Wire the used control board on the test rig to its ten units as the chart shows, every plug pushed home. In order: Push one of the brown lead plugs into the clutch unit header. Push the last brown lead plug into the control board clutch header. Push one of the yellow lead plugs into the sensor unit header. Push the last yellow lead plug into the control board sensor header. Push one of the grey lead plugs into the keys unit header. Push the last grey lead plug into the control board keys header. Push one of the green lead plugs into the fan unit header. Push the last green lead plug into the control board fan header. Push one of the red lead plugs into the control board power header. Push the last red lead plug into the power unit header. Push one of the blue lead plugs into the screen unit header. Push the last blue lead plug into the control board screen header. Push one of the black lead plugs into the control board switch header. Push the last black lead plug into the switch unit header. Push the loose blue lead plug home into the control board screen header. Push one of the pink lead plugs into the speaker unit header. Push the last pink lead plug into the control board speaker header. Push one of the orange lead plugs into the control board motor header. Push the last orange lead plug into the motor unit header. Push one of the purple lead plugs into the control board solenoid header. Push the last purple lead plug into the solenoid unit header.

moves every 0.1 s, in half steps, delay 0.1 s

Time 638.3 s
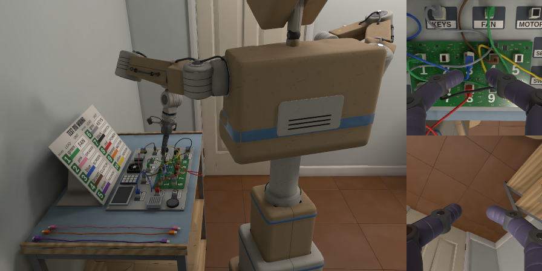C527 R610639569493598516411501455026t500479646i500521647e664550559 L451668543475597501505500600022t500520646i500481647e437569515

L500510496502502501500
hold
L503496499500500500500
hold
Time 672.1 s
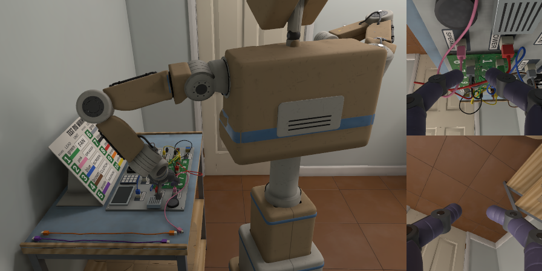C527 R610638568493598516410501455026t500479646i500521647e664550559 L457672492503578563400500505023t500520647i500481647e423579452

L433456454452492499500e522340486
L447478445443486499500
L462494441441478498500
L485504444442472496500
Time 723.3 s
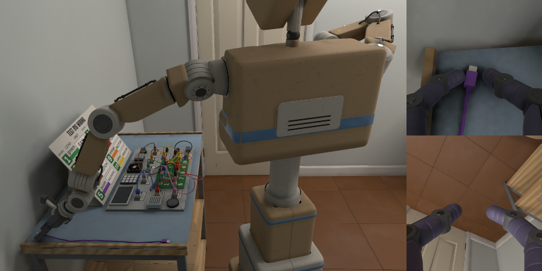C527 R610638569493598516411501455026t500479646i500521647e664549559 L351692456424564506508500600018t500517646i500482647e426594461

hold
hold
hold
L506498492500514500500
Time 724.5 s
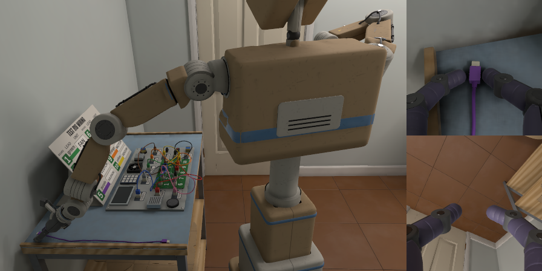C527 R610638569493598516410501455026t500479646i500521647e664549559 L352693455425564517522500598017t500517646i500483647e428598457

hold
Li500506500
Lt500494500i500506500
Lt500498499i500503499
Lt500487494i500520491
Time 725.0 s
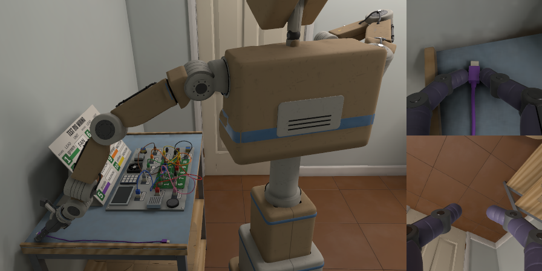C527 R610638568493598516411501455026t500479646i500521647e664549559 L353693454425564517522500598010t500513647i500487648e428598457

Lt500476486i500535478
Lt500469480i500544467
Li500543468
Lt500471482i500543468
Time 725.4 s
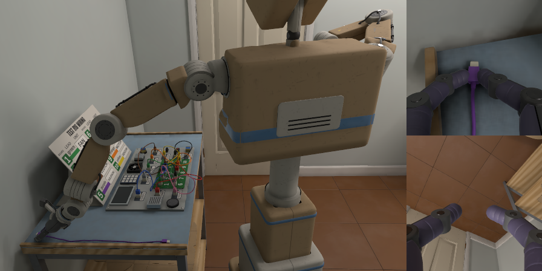C527 R610638568493598516411501455026t500479646i500521647e664549559 L352693454425564517522500598005t500510645i500488646e428598457

L503494499
L507478499t500474484i500541471
L512458497498498499500t500479489i500534479
L529442496498492495500t500485493i500527486
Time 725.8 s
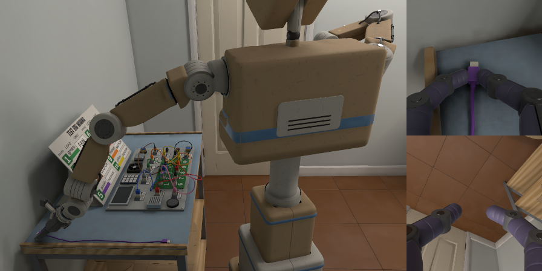C527 R610638568493598516410501455026t500479646i500521647e664549559 L353692454425564517522500598005t500510645i500488646e427596457

L549436495499486488500t500486494i500525487
L573434496500482482500t500482491i500529483
L593434496500478478500t500478489i500533480
L606436496500474473500t500475486i500537476
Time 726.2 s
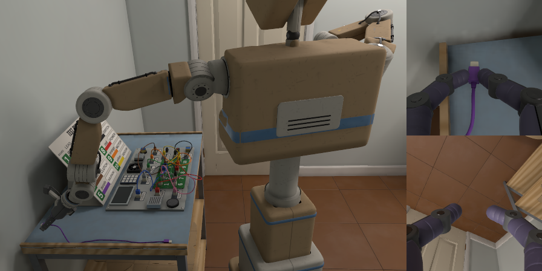C527 R610638569493598516410501455026t500479646i500521647e664549559 L362680453429570509512500599006t500511645i500489646e423574453

L614442500500470469500t500473484i500540473
L613448515501466465500t500471481i500543468
L608456535504462464500
L595468564507460463500t500471482
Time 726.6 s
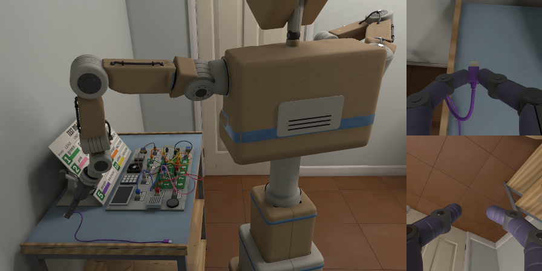C527 R610638568493598516410501455026t500479646i500521647e664549559 L385669454444583496491499600005t500510645i500489646e426554444

L575480588508458461500
L564488602510456461500
L557492606514454462500
L556496608518454464500
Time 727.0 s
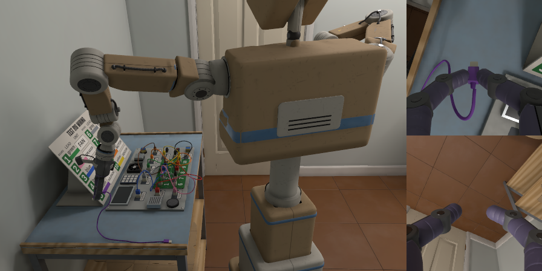C527 R610638569493598516410501455026t500479646i500521647e663549559 L403665471470595489463499593005t500510645i500488646e426553446

L556496608519454465500
L558496609524454465500t500474485i500541471
L560496609527454467500t500479489i500535478
L556498608529456472500t500476486i500539474
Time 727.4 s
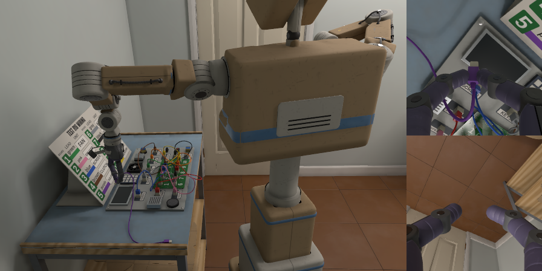C527 R610638569493598516411501455026t500479646i500521647e664549559 L415664494497600498434500575005t500510645i500488646e423562452

L557498610532456476500t500476487i500538475
L559498607533458478500t500475486i500539474
L561498608534460481500t500473484i500542470
L563498609535460484500t500471483i500543468
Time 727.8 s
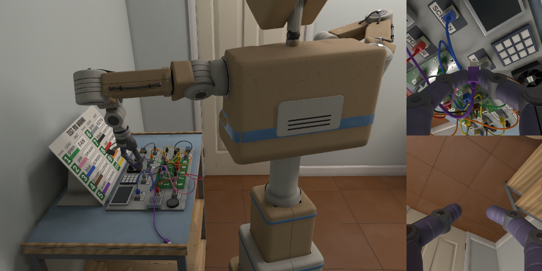C527 R610638569493598516410501455026t500479646i500521647e664549559 L427665517513597521414500551005t500510645i500489646e422567456

L561498608535462488500
L563498609534464490500
L559500602530468493500
L555510593526474497500
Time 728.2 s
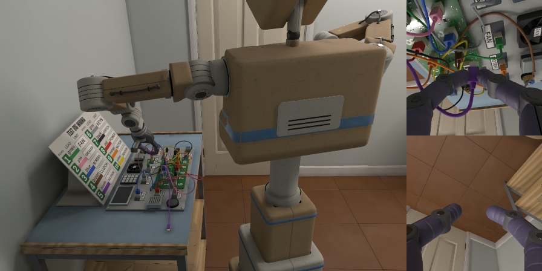C527 R610638569493598516410501455026t500479646i500521647e664549559 L439665542513588546403500526005t500510645i500489646e421574462

L546522578521478499500e509556551
L534540554516482499500
L521550530513486500500
L513552511508492502500
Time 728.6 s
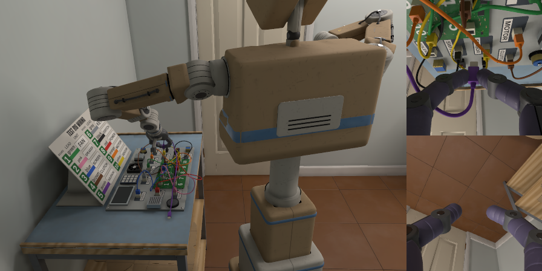C527 R610638569493598516411501455026t500479646i500521647e664549559 L449669559507579560401501510005t500510645i500489646e423585472

L505540503505496503500
L502522496t500474485i500541471
L500506496t500478488i500534480
Lt500484492i500526486
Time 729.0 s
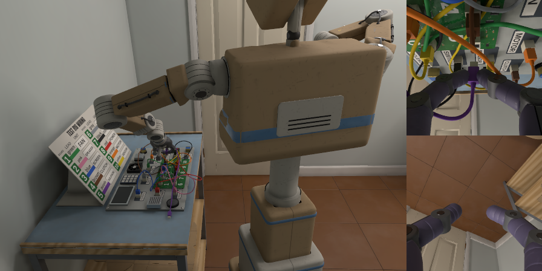C527 R610638568493598516411501455026t500479646i500521647e664549559 L450678561504577564400500506005t500510645i500489646e425592474

Lt500486494i500522489
hold
hold
hold
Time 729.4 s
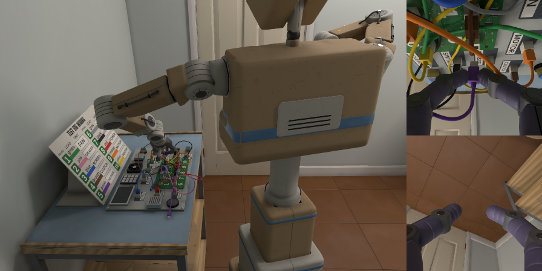C527 R610638569493598516410501455026t500479646i500521647e664549559 L450678561504577564400500506006t500511646i500488646e425592474

hold
hold
hold
hold
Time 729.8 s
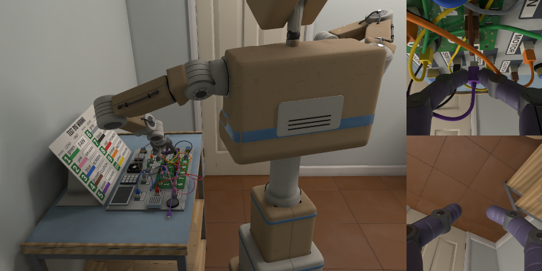C527 R610638569493598516410501455026t500479646i500521647e664549559 L450678561504577564400500506006t500511646i500488646e425592474

hold
hold
hold
hold
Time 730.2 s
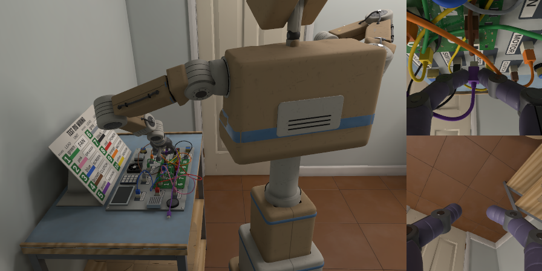C527 R610638569493598516410501455026t500479646i500521647e664549559 L450678561504577564400500506006t500511646i500488646e425592474

hold
hold
hold
hold
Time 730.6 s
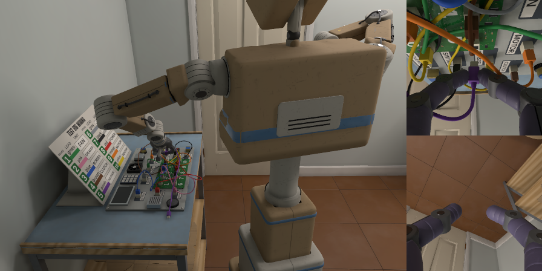C527 R610638569493598516410501455026t500479646i500521647e664549559 L450678561504577564400500506006t500511646i500488646e425592474

hold
hold
hold
hold
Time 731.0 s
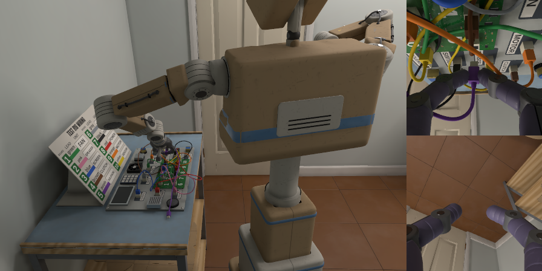C527 R610638569493598516410501455026t500479646i500521647e664549559 L450678561504577564400500506006t500511646i500488646e425592474

hold
hold
hold
hold
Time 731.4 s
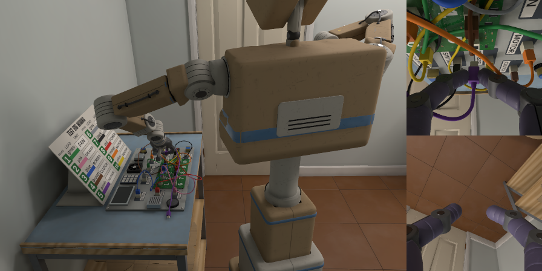C527 R610638569493598516410501455026t500479646i500521647e664549559 L450678561504577564400500506006t500511646i500488646e425592474

hold
hold
hold
hold
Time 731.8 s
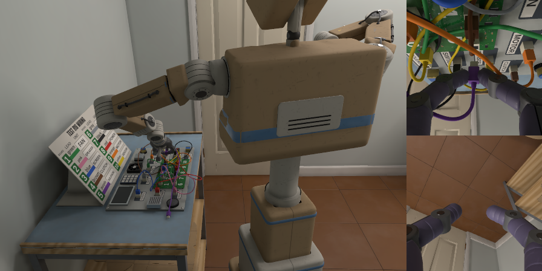C527 R610638569493598516410501455026t500479646i500521647e664549559 L450678561504577564400500506006t500511646i500488646e425592474

hold
hold
hold
hold
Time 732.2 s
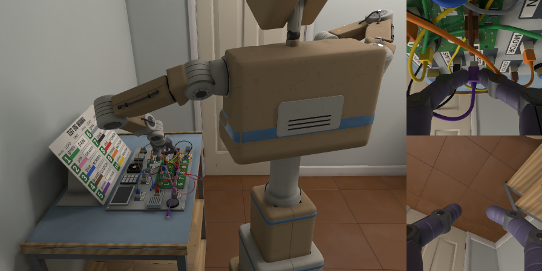C527 R610638569493598516410501455026t500479646i500521647e664549559 L450678561504577564400500506006t500511646i500488646e425592474

hold
hold
hold
hold
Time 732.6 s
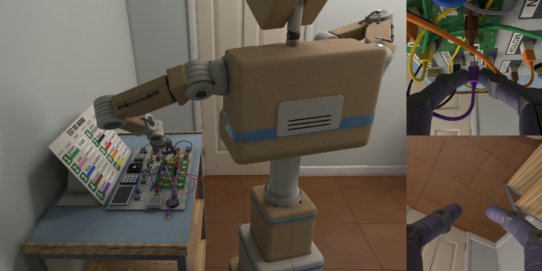C527 R610638569493598516410501455026t500479646i500521647e664549559 L450678561504577564400500506006t500511646i500488646e425592474

hold
hold
hold
L503498499
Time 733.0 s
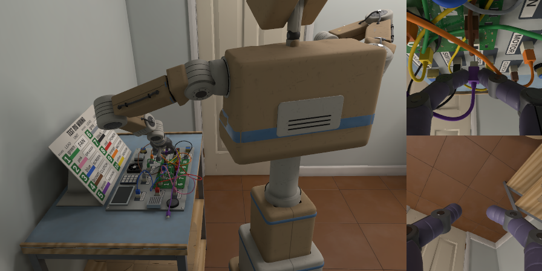C527 R610638569493598516410501455026t500479646i500521647e664549559 L450678561504577564400500506006t500511646i500488646e425592474

L503502499501498498500
L501506498500498496500
L501508498500498496500
L501510498500496496500
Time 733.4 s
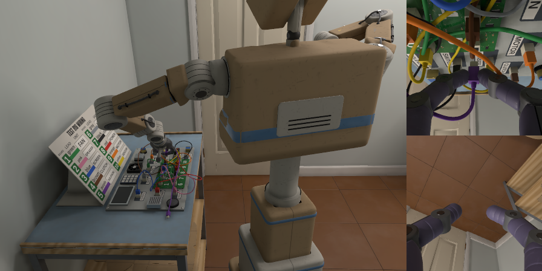C527 R610638569493598516410501455026t500479646i500521647e664549559 L450679561504577564400501505006t500511646i500488646e425593474

L501510498
L501508498499498497500
L503508499
L502508501
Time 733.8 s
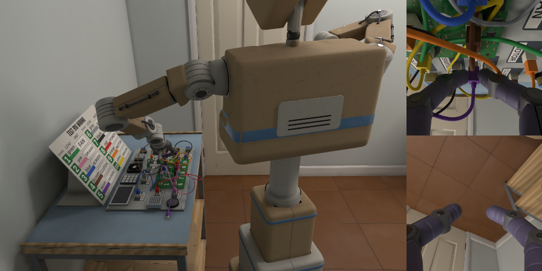C527 R610638569493598516410501455026t500479646i500521647e664549559 L450682561505577564400504503006t500511646i500488646e426594474

L501508498
L503508499
L502510501t500485493i500523489
L502512501t500482491i500528485
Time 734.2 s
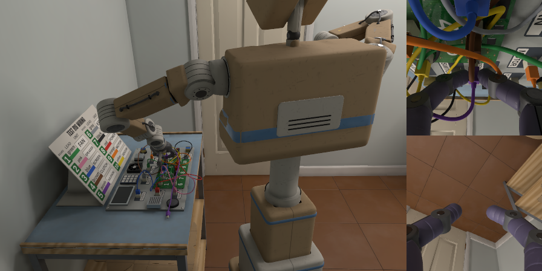C527 R610638568493598516410501455026t500479646i500521647e664549559 L450684561505577564400504503006t500511646i500488646e426596475

L503514499500500500500t500479488i500532481
L503518499t500476486i500536477
L503520499t500473484i500539474
L502522496t500471482i500542470
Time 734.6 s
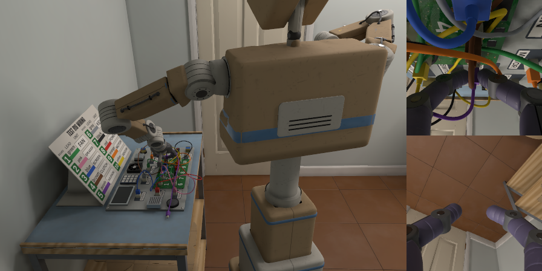C527 R610638568493598516410501455026t500479646i500521647e664549559 L450685562505576565400504503005t500511645i500489646e427597475

L502522496
hold
L503508499t500471482
L504504497
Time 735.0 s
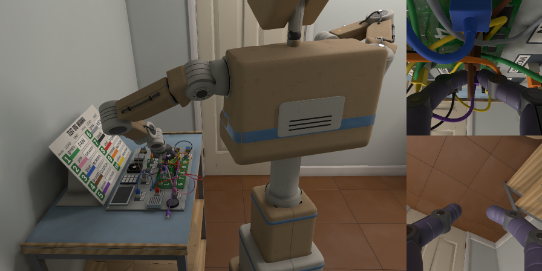C527 R610638568493598516411501455026t500479646i500521647e664549559 L450686562505576565400504503005t500510645i500489645e427598476

L502500496
L502498496
hold
hold
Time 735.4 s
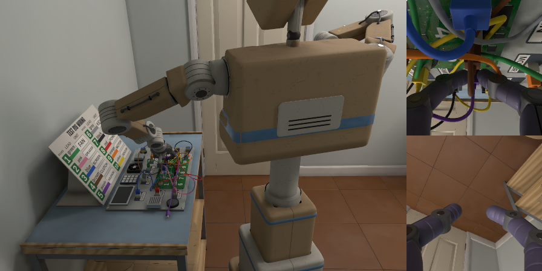C527 R610639569493598516410501455026t500479646i500521647e664549559 L450686561505577564400504503005t500510645i500489646e427597475

Lt500473484i500540473
Lt500486492i500524486
Lt500503499i500502498
Lt500510501i500491501
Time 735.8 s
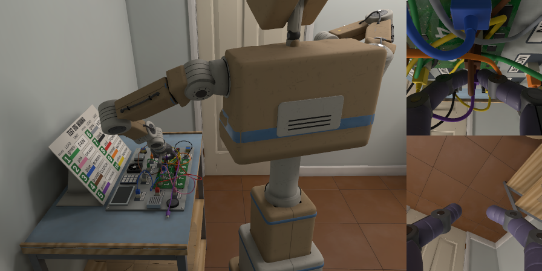C527 R610638569493598516410501455026t500479646i500521647e664549559 L450686561505577564400504503005t500511645i500489646e427597475

L501498498t500510501i500490501
Lt500510502i500489502
Lt500503501i500492501
hold
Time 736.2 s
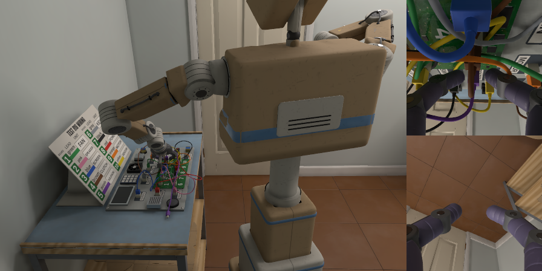C527 R610638569493598516410501455026t500479646i500521647e664549559 L450686561505577564400504503024t500521646i500481646e427597475

L502490492t500498500
L501474480t500499500
L496456471
L487440467497500501500i500501500
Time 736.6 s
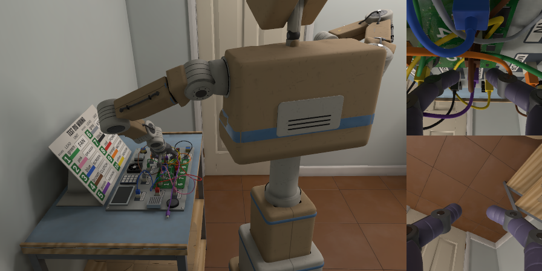C527 R610638569493598516411501455026t500479646i500521647e664549559 L449684560505577564400504503028t500521646i500476647e426595474

L475422470490500502500i500503500
L460408476480498504500
L449406468471498504500i500503500
L440418442462496506500
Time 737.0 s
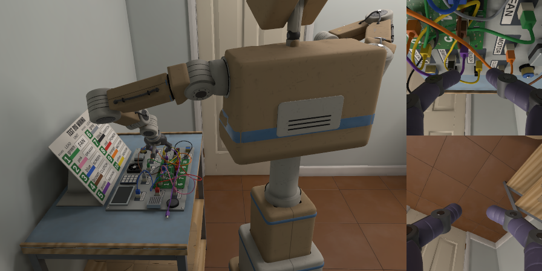C527 R610638568493598516410501455026t500479646i500521647e664549559 L444669554504581559400503502026t500521646i500478647e422583468

L443442412454494508500
L453468392447492508500
L462486381445492509500
L466496379443490508500
